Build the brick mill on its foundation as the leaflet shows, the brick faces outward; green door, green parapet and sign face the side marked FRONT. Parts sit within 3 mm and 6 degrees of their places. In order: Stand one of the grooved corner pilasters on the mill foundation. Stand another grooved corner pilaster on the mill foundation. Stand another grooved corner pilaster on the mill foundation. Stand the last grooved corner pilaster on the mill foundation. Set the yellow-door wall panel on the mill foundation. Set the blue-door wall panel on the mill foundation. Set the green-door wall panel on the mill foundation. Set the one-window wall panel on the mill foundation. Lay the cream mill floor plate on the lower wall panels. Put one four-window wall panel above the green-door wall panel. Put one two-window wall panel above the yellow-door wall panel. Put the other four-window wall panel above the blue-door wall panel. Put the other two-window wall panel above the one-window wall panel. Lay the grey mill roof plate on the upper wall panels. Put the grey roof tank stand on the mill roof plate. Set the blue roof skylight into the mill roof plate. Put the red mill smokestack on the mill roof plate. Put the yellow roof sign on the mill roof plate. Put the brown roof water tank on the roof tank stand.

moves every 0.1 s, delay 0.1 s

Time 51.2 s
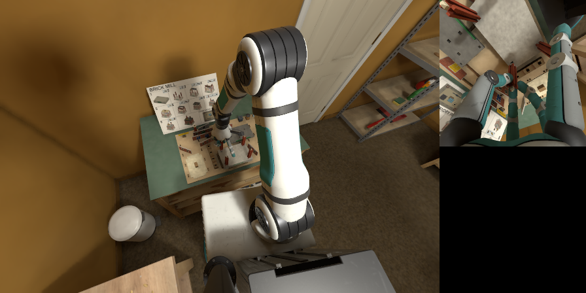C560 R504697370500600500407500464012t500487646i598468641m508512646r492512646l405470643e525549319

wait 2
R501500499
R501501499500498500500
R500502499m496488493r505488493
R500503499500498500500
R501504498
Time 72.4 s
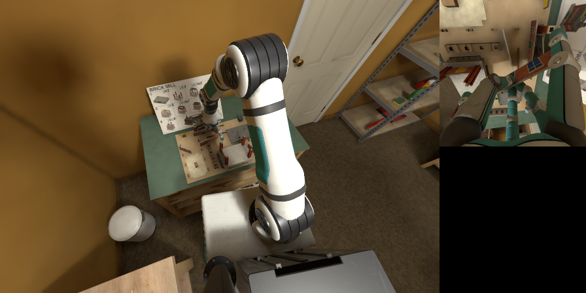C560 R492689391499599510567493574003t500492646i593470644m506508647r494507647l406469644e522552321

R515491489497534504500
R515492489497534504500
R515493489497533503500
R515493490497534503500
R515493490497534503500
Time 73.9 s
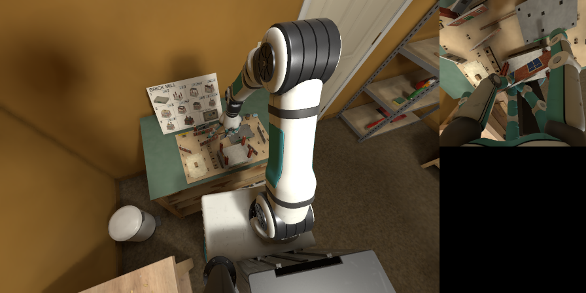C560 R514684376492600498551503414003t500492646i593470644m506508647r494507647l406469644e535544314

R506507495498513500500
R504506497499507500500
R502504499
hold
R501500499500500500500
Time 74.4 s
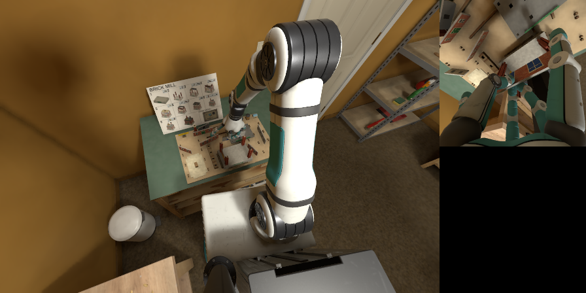C560 R516688375492600497535500406003t500492646i593470644m506508647r494507647l406469644e535545315

hold
R501499499
hold
R501500500498500499500i500500499r507494495
R501501500497499498500
R500502499496499498500i499500500
R500502499i496501501r507493495
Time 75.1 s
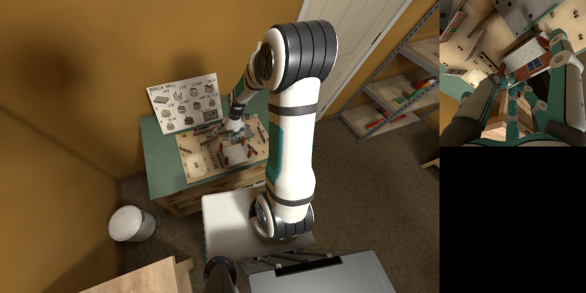C560 R516688375494600494536497407003t500492646i593470643m506508647r494508647l406469644e534546317

R501502499499500499500
R501502499
R501503499
R501504499
R501504500
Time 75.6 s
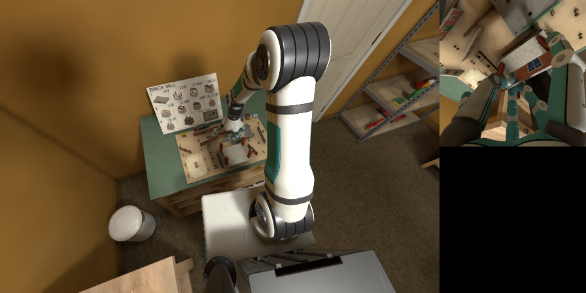C560 R515690375495600492536495407003t500492646i589471645m506508647r494508647l406469644e534547319

R501504499
R501505499
R501505499
R501504500
R501503499
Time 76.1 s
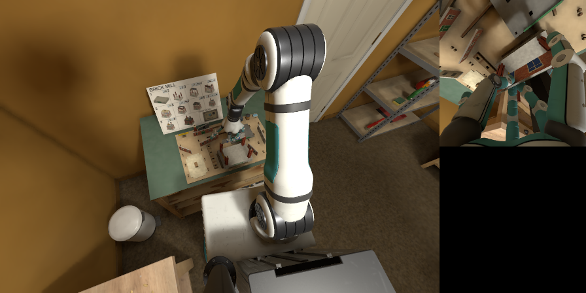C560 R515693375495600492536494407003t500492646i589471645m506508647r494508647l406469644e533549321

R501503499
hold
hold
hold
R501501499
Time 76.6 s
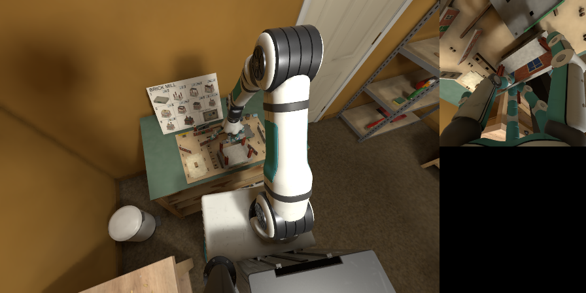C560 R515694375495600492536495407003t500492646i589471645m506508647r494508647l406469644e533549321

R501505499
R501510499
R501514499
R501517499
R501520499
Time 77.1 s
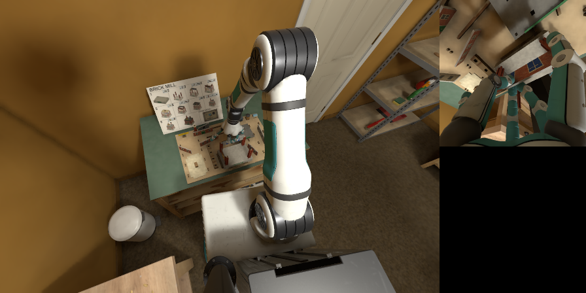C560 R515699375495600492536494407003t500492646i589471645m506508647r494508647l406469644e532553325

R502521500
R502521500
R501518499500500501500
R501515499
R501511499500500500500
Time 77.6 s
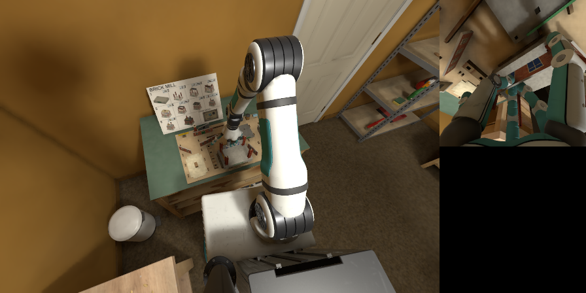C560 R515710375494599492536494407003t500492646i589471645m506508647r494508647l406469644e531559332

R501508499
R501504499
hold
hold
Rt500504498m497497498r503497498
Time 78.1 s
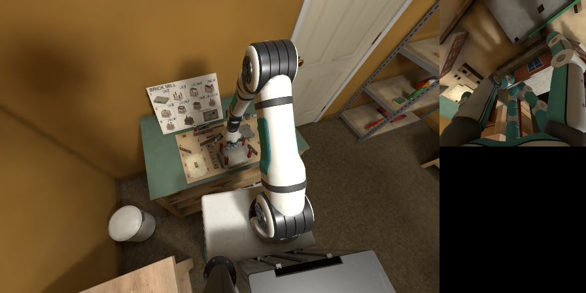C560 R515713375495600492536494407003t500492646i589471645m506508648r494508648l406469644e530561334

Rt500501500m500499500r500499500
Rt500499500m500501500r500501500
R501499499m500501500r500501500
Rt500499499m501501499r500501499
Rt500499499i502499499m501501499r499501499l499500499
R501496499t500494500i506498497m502503499r497503499l496499497
R501491499t500492500i514495492m503505499r496506499l489496493
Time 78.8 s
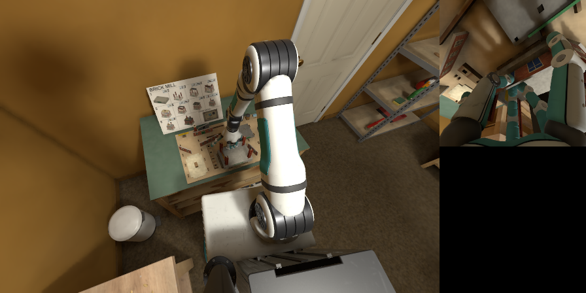C560 R515713375495600492536494407008t500490646i589471644m508510647r493510647l406470643e530561333

R501484500500499500500i513496492r497505500l487496491
R500479500500497500500i515495491l489496491
R497476503501490501500i509497494l492498493
R494476506502482502500t500500501i507498495l492497493
R490480511504472502500i505499496
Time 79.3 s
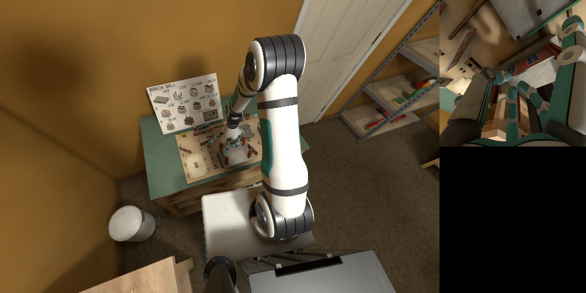C560 R514704376495600492545495411020t500482646i608465633m511514646r489515647l393465635e531555327

R488485514505464502500l496499496
R486488515505460502500l498500498
R485488516505458502500
R485489515505457502500
R486489516506457501500
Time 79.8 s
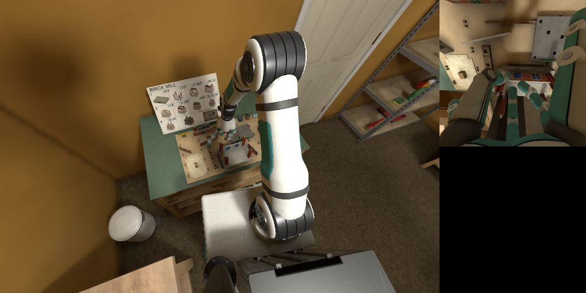C560 R506696384495600497592504461020t500482647i613464629m511514646r489515647l388464630e528553325

R486489516506457501500
R485489516505457500500
R485490515505457499500
R485492515506457499500
R486497515506457499500
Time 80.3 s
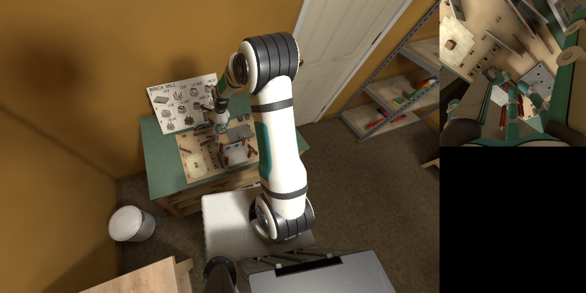C560 R498691392495600503592503539020t500482647i613464629m511514646r489515647l388464629e525554325

R486502516505457498500
R486510516505457498500
R485516516506457497500
R485523515506458497500
R485526515506458496500
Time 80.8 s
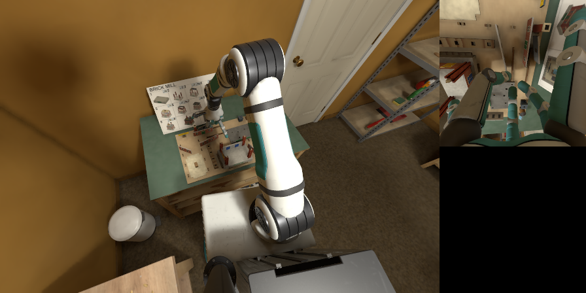C560 R489696401495599509536494593020t500482647i613464629m511514646r489515647l388464629e520562331

R486527515505459496500
R488526514505463496500
R491524510504471497500
R493521507503479498500
R497515503502488499500
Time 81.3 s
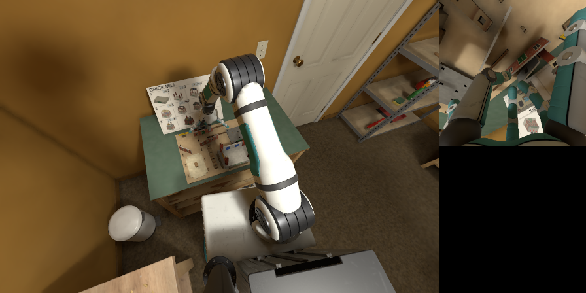C560 R482711408495599513472486595020t500482647i613464629m511514646r489515647l388464629e514574338

R500509500
R501502500501499500500
hold
hold
R501499499
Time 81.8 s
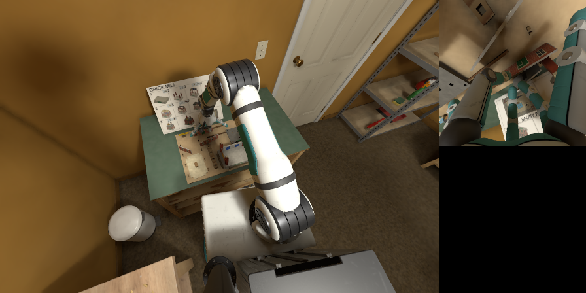C560 R481714409494599514465485592020t500482647i613464629m511514646r489515647l388464629e514576338

R501500499
R501502499
R501505499
R501509499
R501512499
R501511499
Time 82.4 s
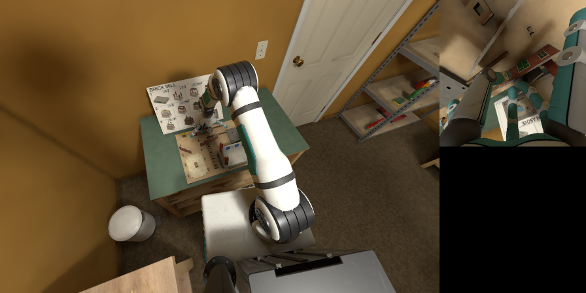C560 R481718409494599514465485592020t500482647i613464629m511514646r489515647l388464629e513579340

R501508499
hold
hold
hold
hold
Rt500504500m498498500r502497500
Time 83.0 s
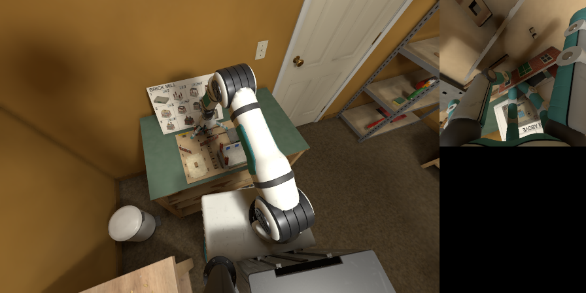C560 R481721409494599514465485592020t500482647i613464629m511514646r489515647l388464629e513580341

Rt500506500m497496500r503496500
Rt500506500r503495500
Rt500506500m497496500r504495500
Rt500506500m497496500r504495500
Rt500506499m497496500r504495499
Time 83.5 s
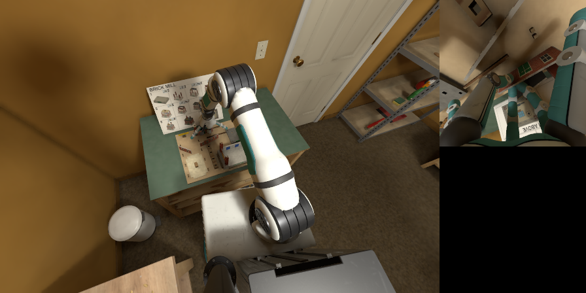C560 R481721409494599514465485592006t500491647i613464629m508510647r493509648l388464629e513580341

Rt500501499m496495499r503496500
Rt500504498m498498498r503496497
Rt500507496i498500502m496496496r505494495l503501503
Rt500511494i494501505m495494495r506493494l506502505
Ri493502506
